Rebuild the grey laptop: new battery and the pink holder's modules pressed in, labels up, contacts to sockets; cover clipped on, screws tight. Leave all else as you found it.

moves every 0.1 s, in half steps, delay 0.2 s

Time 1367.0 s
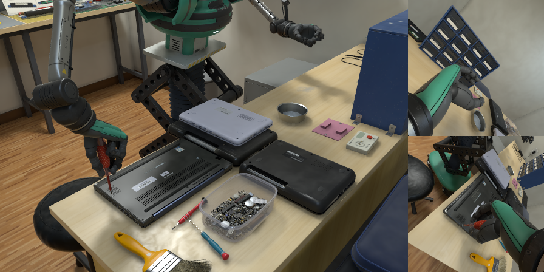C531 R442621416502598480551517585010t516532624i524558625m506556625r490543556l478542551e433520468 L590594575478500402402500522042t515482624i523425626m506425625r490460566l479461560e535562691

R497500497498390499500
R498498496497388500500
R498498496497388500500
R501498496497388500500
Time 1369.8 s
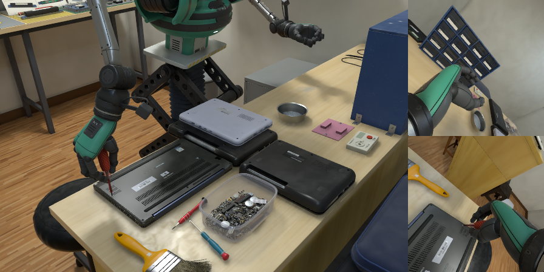C531 R441623415505598521428518432010t516532624i524558625m506556625r490543556l478542551e435506474 L590594575479500402402500521042t515482624i523425626m506425625r490460566l479461560e535562691

R497504503502576501500
R499504502502586501500
R500506503502588501500
R500504503502584501500
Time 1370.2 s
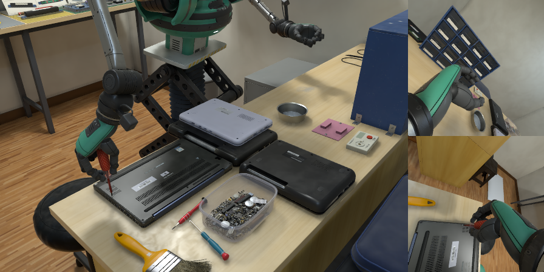C531 R441623415514598516405518473010t516532624i524558625m506556625r490543556l478542551e436510471 L590595575479500402402500521042t515482624i523425626m506425625r490460566l479461560e535562691

R500504503503574500500
R500506503503558500500
R500506503500534500500
hold
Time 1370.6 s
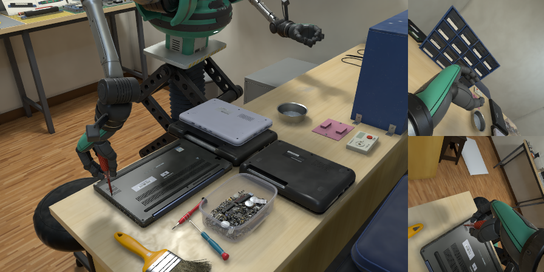C531 R441623416520598507406517528010t516532624i524558625m506556625r490543556l478542551e436516468 L590595575479500402402500521042t515482624i523425626m506425625r490460566l479461560e535562691

hold
hold
R500504500501502498500
R500504500503516500500
R500506500502532501500
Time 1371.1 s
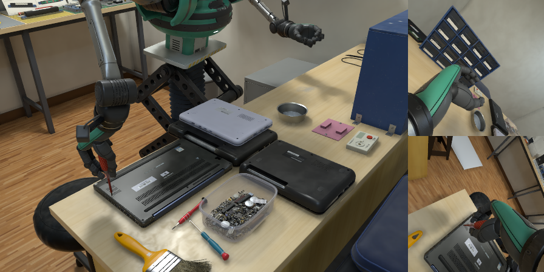C531 R441623416520598504409517537010t516532624i524558625m506556625r490543556l478542551e436518467 L590595575479500402402500521042t515482624i523425626m506425625r490460566l479461560e535562691

R502506501500548500500
R502504501500562500500
R502504501500576500500
R502506501502586501500
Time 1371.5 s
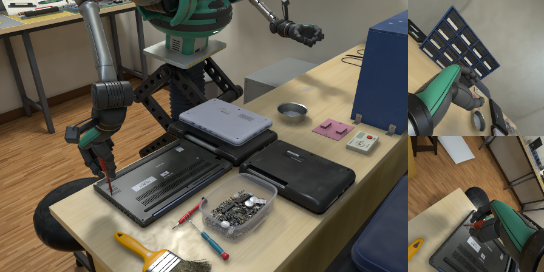C531 R441623416520598500418517555010t516532624i524558625m506556625r490543556l478542551e436520466 L590595575479500402402500521042t515482624i523425626m506425625r490460566l479461560e535562691

R502506501503588500500
R502504501501586498500
R502506501500574500500
R500506500500558500500
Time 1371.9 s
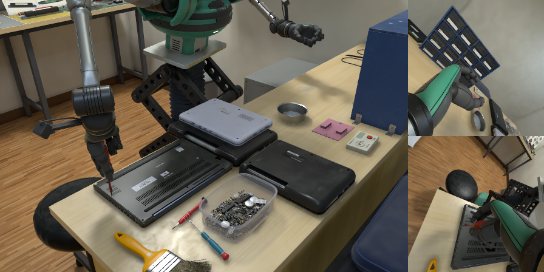C531 R442623416517598490463516591010t515532624i524558625m506556625r490543556l478542551e435524465 L590595575479500402402500521042t515482624i523425626m506425625r490460566l479461560e535562691

R500504500500534500500
hold
hold
R498506499500502500500
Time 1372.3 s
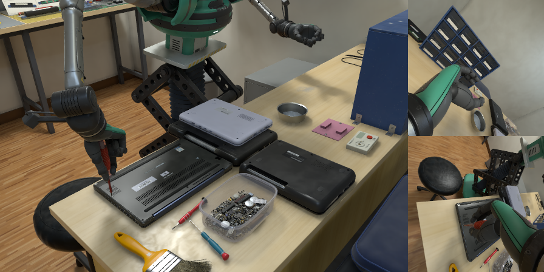C531 R442623416511598483503516599010t515532624i524558625m506556625r490543556l478542551e433524466 L590595575479500402402500521042t515482624i523425626m506425625r490460566l479461560e535562691

R498504499500516500500
R498504499500532500500
R501506498500548500500
R501504498500562500500
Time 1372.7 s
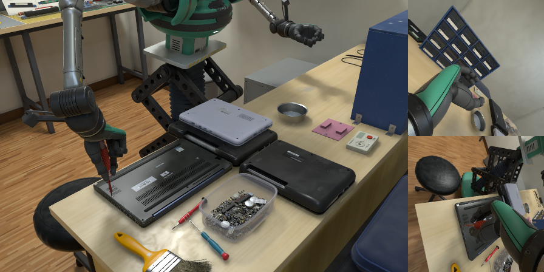C531 R442623416510598483508516598010t515532624i524558625m506556625r490543556l478542551e433524466 L590595575479500402402500521042t515482624i523425626m506425625r490460566l479461560e535562691

R501504498502576501500
R501506498503586500500
R501504498500588500500
R500504500500586500500
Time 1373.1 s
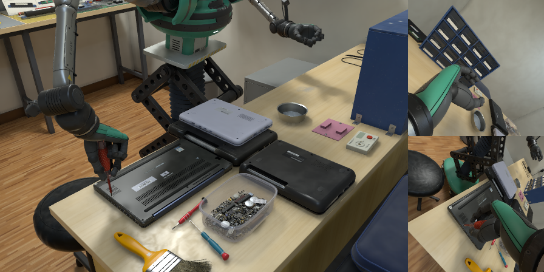C531 R442623416502598480548516586010t516532624i524558625m506556625r490543556l478542551e432522467 L590595575479500402402500521042t515482624i523425626m506425625r490460566l479461560e535562691

R500506500500574500500
R500506500500558500500
R500506500500534500500
R497506500501514498500
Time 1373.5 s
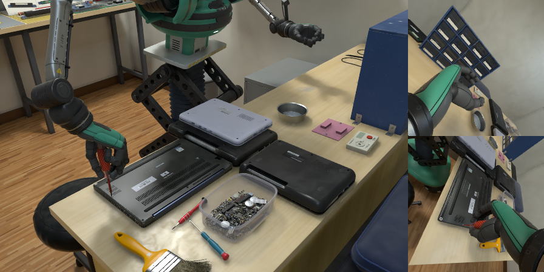C531 R442623415490598483588516544010t515532624i524558625m506556625r490543556l478542551e431517471 L590595575479500402402500521042t515482624i523425626m506425625r490460566l479461560e535562691

hold
hold
R500506500502502501500
R500504500502516501500
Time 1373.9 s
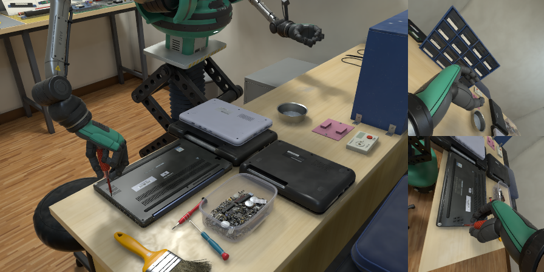C531 R442623415489598484594516530010t515532624i524558625m506556625r490543556l478542551e430515472 L590595575479500402402500521042t515482624i523425626m506425625r490460566l479461560e535562691

R500504500500532500500
R500506500500548500500
R502506501502562501500
R502504501502576501500
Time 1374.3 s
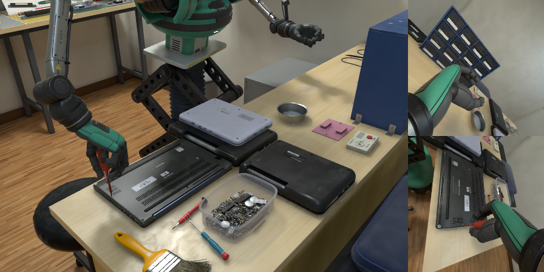C531 R442623415487598486597516519010t516532624i524558625m506556625r490543556l478542551e430514473 L590595575479500402402500521042t515482624i523425626m506425625r490460566l479461560e535562691

R500504500500586500500
R500506500500588500500
R500506500500586500500
R500504500502574501500
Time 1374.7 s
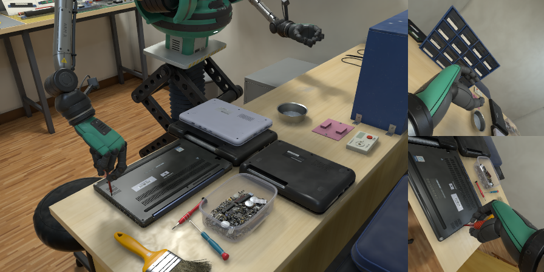C531 R442623415481598494593516468010t515532624i524558625m506556625r490543556l478542551e431508476 L590595575479500402402500521042t515482624i523425626m506425625r490460566l479461560e535562691

R500504500502558501500
R499506502500534500500
hold
hold
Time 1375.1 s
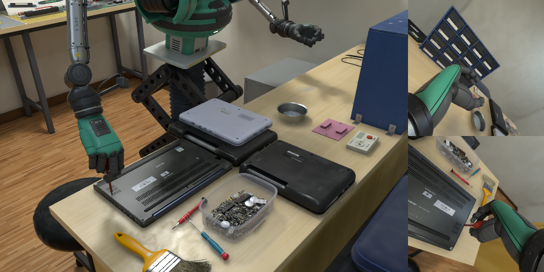C531 R442623415480598505564517425010t515532624i524558625m506556625r490543556l478542551e434504478 L590595575479500402402500521042t515482624i523425626m506425625r490460566l479461560e535562691

hold
R502494501
R502484501503492500500
R500484500500456500500
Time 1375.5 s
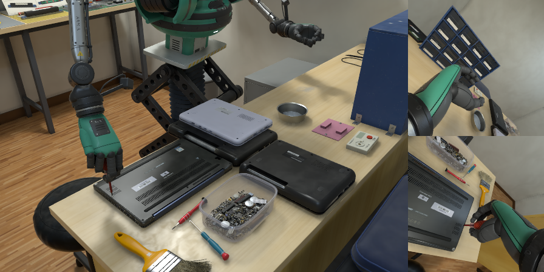C531 R442623415481598505560516422010t515532624i524558625m506556625r490543556l478542551e433504479 L590594575479500402402500521042t515482624i523425626m506425625r490460566l479461560e535562691

R499492502498414499500
R497498503498392499500
R496500502500388500500
R499500502500388500500
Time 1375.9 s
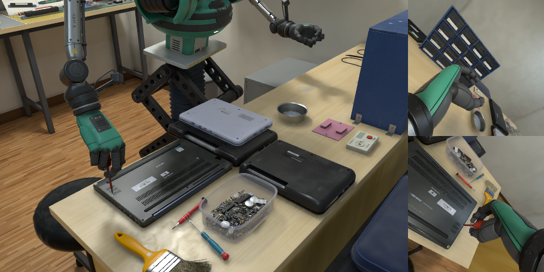C531 R443621415480598499582516444010t516532624i524558625m506556625r490543556l478542551e432504479 L590595575479500402402500521042t515482624i523425626m506425625r490460566l479461560e535562691

R499500502500388500500
R497500503500390500500
R496500502500390500500
R497500500500388500500
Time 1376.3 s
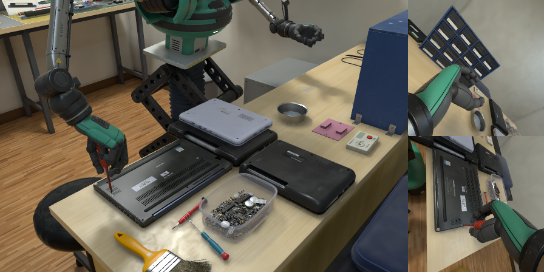C531 R442621415487598485596516522010t516532624i524558625m506556625r490543556l478542551e430512474 L590595575479500402402500521042t515482624i523425626m506425625r490460566l479461560e535562691

R497500500499388502500
R496500499499388502500
R496500499499388502500
R497500497498390499500
